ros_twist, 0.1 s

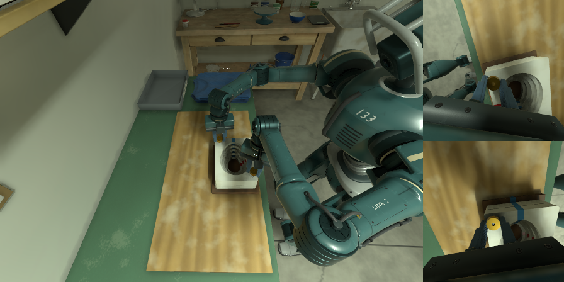R 518 -87 115, 0 0 -100, -99 -12 0, 28. L 396 87 135, 5 11 -99, 89 -45 0, 27. Base. Camera 516 463 749, 4 -64 -76, -100 -2 -4

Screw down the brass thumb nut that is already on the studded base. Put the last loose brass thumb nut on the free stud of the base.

right_twist: {linear: {x: 0.004, y: 0.003, z: -0.002}, angular: {x: 0.00, y: 0.00, z: -0.83}}
right_gripper: {position: 0.043}
left_twist: {linear: {x: 0.000, y: 0.000, z: 0.000}, angular: {x: 0.00, y: 0.00, z: 0.00}}
left_gripper: {position: 0.019}
cmd_vel: {linear: {x: 0.000, y: 0.000}, angular: {z: 0.00}}
